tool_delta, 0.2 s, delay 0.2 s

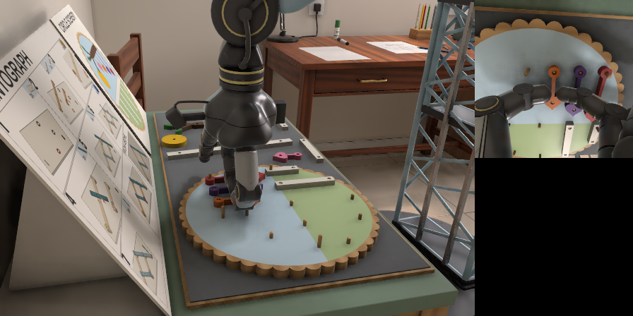R 7 331 580, -1 100 5, -22 -5 97, 6, tips 0 -16 158, 30 123 158, 0 14 160, -30 124 158. Camera 1123, 1 42 91, 100 -2 0

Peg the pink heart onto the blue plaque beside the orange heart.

R491512468507508499499t500500500i500502498m500499500r500501498
